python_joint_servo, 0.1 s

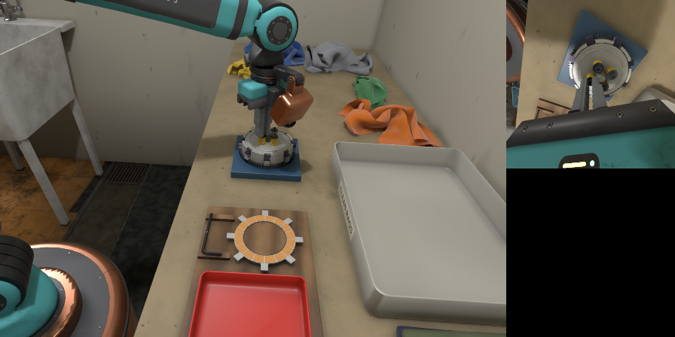R joints 1 3 103 0 74 74, 681 -7 95, 0 0 -100, 96 27 0, 8. Camera 421 -573 460, 31 73 -61, 93 -37 4
arm.servo_j([0.011, 0.058, 1.797, -0.001, 1.289, 1.291])
arm.gripper.move(0.008)

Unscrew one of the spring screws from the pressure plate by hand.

arm.servo_j([0.010, 0.058, 1.797, -0.003, 1.288, 0.682])
arm.gripper.move(0.000)
